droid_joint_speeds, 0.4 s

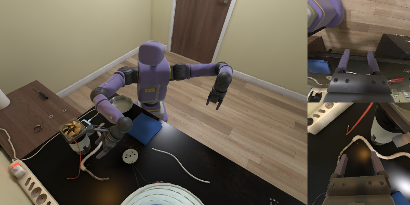R joints 115 39 -97 77 57 -111 -72, 494 -301 102, 12 -70 -71, -98 -18 1, 59. L joints 147 75 -108 109 109 -109 -9, 332 286 132, 0 0 -100, 70 71 0, 45. Torso joints 151. Camera 870 -138 758, -68 13 -72, 15 99 3

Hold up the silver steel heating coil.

[-0.26, -0.55, -0.13, -1.36, -0.06, 0.61, -0.44, 0.13, -0.01, 0.00, 0.00, 0.01, 0.00, 0.01, 0.00, 0.34, 0.003]
